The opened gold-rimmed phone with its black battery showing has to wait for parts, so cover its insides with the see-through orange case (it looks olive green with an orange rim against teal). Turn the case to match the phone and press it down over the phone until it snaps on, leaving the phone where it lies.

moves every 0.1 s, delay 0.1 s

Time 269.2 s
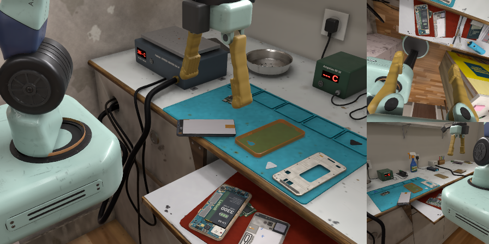C532 R511565376499600500560500420100e460501371

hold
R503502505501500499500
R508506514501500498500
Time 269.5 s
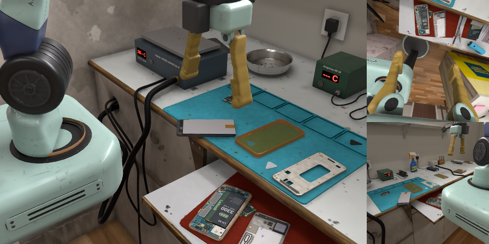C532 R511565376500600500560500420100e460501371

R515511526502501497500
R522515537503501496500
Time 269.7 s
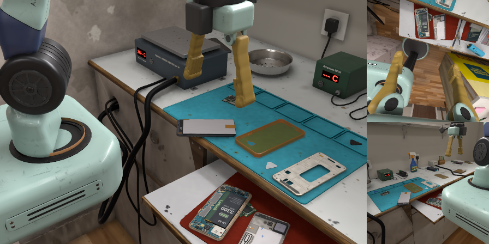C532 R513566379501600500560500420100e461501372

R526517543505501495500
R527518546505501493500
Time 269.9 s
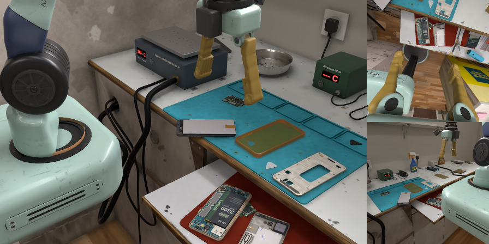C532 R518570388504600502559500419100e465502374

R527519546505501493500
R528519547505501493500
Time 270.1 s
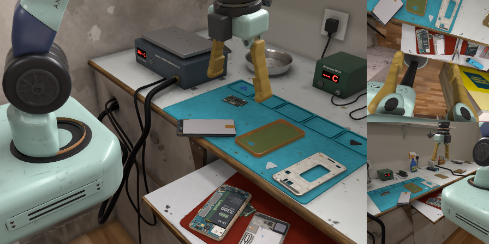C532 R524574397509599505558499419100e470504377

R528519547506501493500
R528518547506501493500
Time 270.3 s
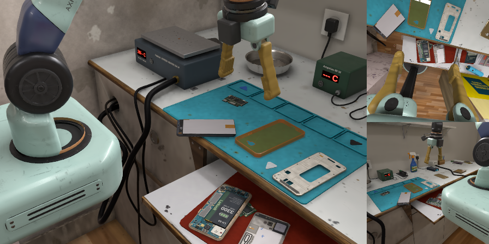C532 R531579409514599509558499418100e478509383

R528518547506501493500
R528518548506501493500
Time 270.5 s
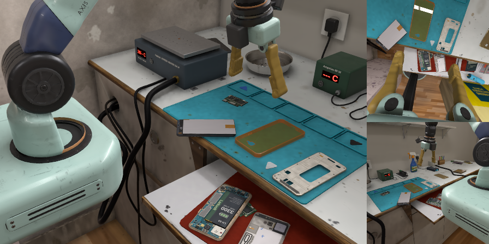C532 R537583419518598512557499418100e482514388

R527518546505501493500
R527517543505501494500
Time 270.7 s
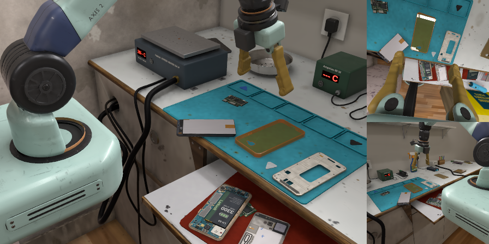C532 R542587429523596514556499417100e487520393

R522514535505500495500
R515509525504500496500
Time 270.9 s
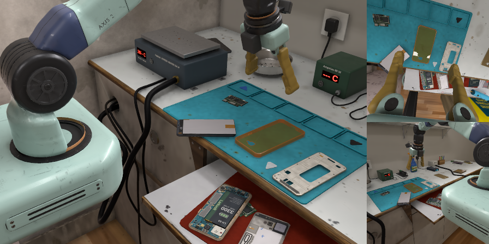C532 R547590437526595517556500417100e490528397

R509504514
R504501506
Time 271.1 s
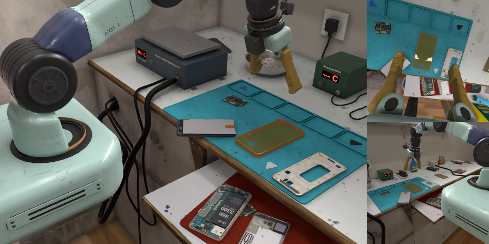C532 R549591439527594518556500417100e491530399

hold
hold
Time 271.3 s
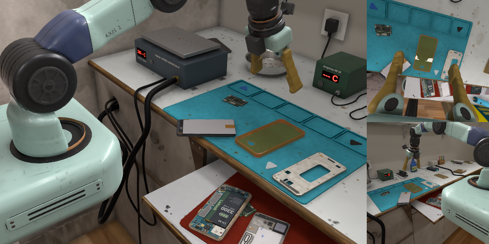C532 R549592440528594519556500417100e492532399

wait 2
R500501500
R500505500e499503500
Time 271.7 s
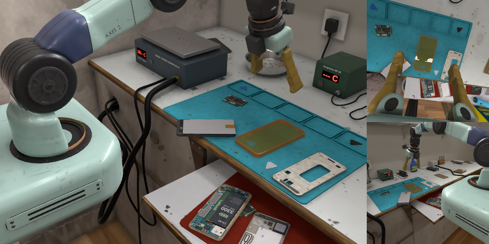C532 R549592440528594519556500417100e492532399

R500512500e499510500
R500519500e500516500
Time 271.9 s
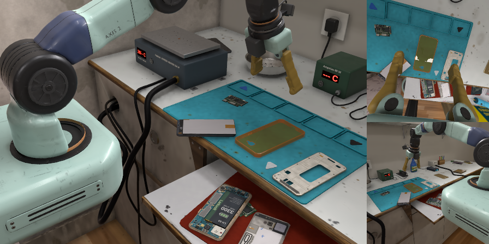C532 R549593440528594519556500417100e492532399

R500523500e500519500
R501521500e500519500
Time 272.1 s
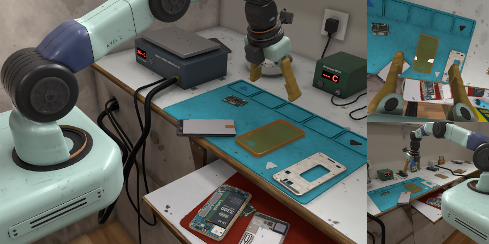C532 R549599440528594519556500417100e492538400

R500518499e499517500
R500518499e499517500
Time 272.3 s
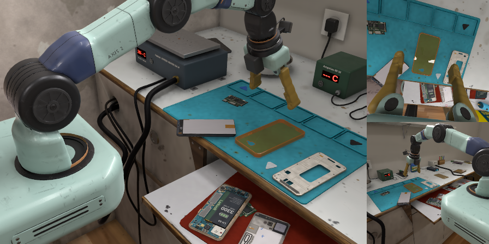C532 R550603440528594519556500417100e492542399

R500517500e499518500
R500516500e499518500
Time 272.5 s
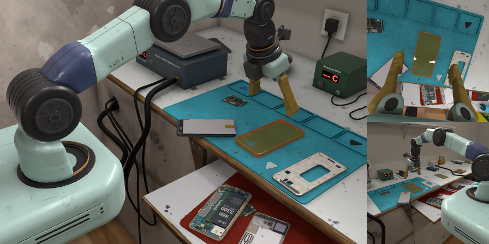C532 R549606440528594519556500417100e492543399

R500518500e499519500
R500520500e499519500
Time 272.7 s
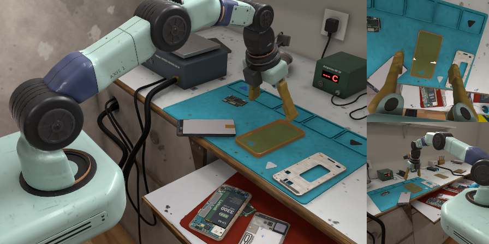C532 R549610440528594519556500417100e492547399

R500519500e499518500
R500517500e499518500
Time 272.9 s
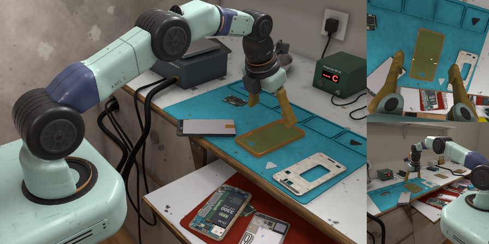C532 R549614440528594519556500417100e492552399

R500514500e499518500
R500510500e499515500
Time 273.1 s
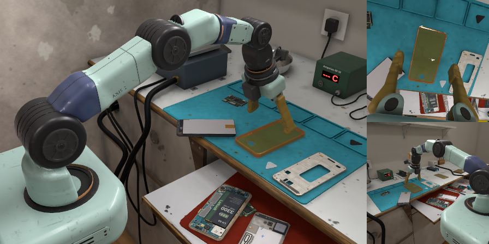C532 R549618440528594519556500417100e492555399

Re498508500
hold
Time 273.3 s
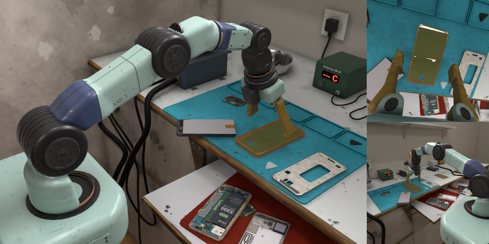C532 R549619440528594519556500417100e492559399

hold
hold
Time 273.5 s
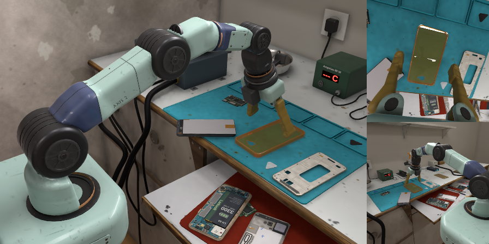C532 R549619440528594519556500417100e491559399

hold
R502508501
R505515503
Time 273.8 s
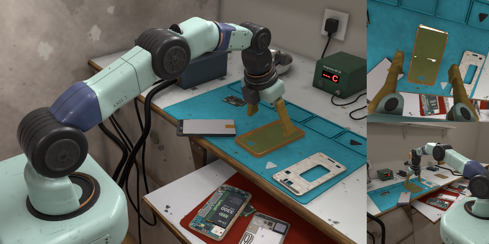C532 R550619440528594519556500417100e492560400

R506519505
R505518505
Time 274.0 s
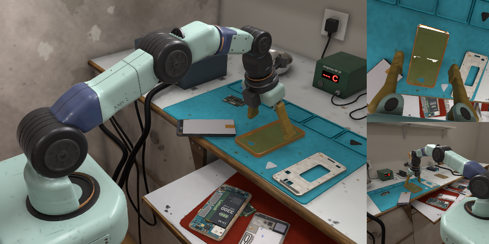C532 R551623441528594519556500417100e493564401

R504513503
R503508502
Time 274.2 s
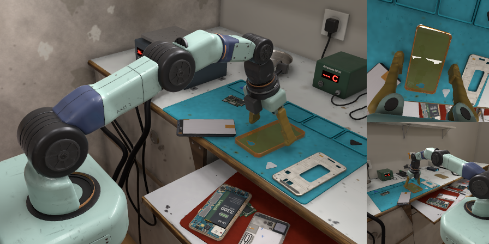C532 R552627442528594519556500417100e494568401

R501504501
hold
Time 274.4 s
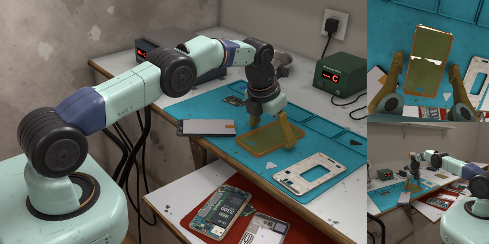C532 R552628442528594519556500417100e494569401

hold
R500500500500500500475
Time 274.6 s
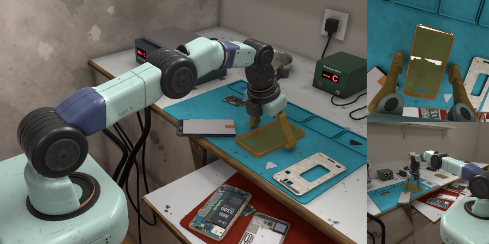C532 R552628442528594519556500417100e494569401

hold
hold
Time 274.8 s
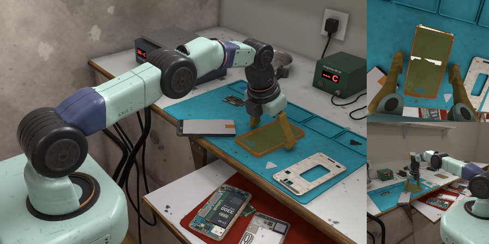C532 R552628442528594519556500417100e494569402

hold
hold
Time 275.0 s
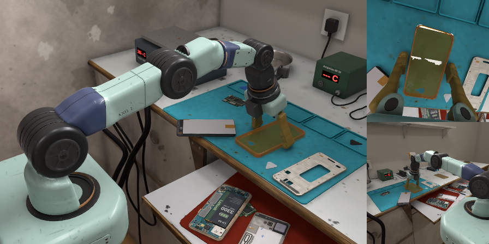C532 R552628442528594519556500417081e494569402

hold
hold
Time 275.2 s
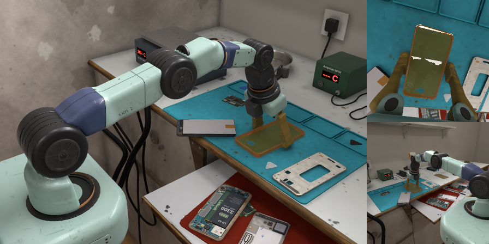C532 R552628442528594519556500417081e494569402

R501500500500500500493
R500500500500500500504
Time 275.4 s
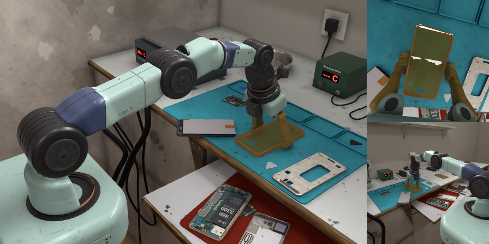C532 R552628442528594519556500417081e494569402

hold
R500500500
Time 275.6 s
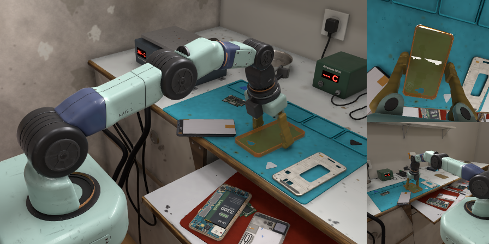C532 R552628442528594519556500417081e494569402

hold
hold
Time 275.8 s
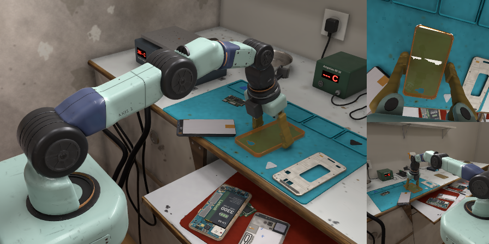C532 R552628442528594519556500417081e494569402

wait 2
R498490496
R495481492500499500500
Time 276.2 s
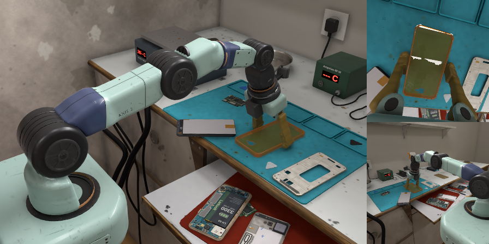C532 R552628442528594519556500417081e494569402

R489480485500497500500
R484484478500495500500
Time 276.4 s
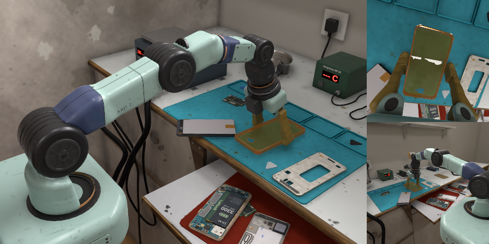C532 R551623440528594520557500418081e492560399

R478488470500493500500
R472493463499492500500
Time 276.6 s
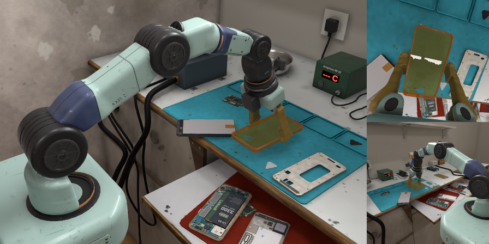C532 R548621437528594521559500419081e490555397

R469496459499491500500
R467496456499489501500
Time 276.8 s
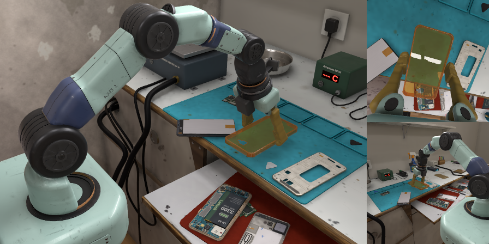C532 R543619430527594523564500423081e486545391

R466496454499489501500
R466497454499489501500
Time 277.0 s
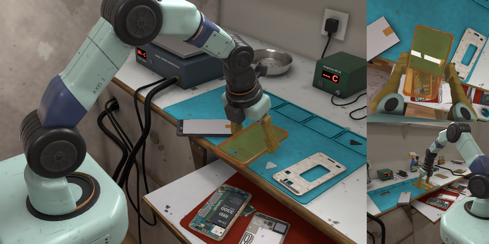C532 R534617418525593525571500430081e477536382

R467497456499489501500
R469497458499489501500
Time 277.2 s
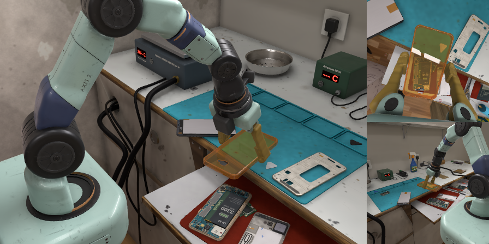C532 R529617411524593527575500434081e475534380

R473498464499491501500
R480499474499494501500
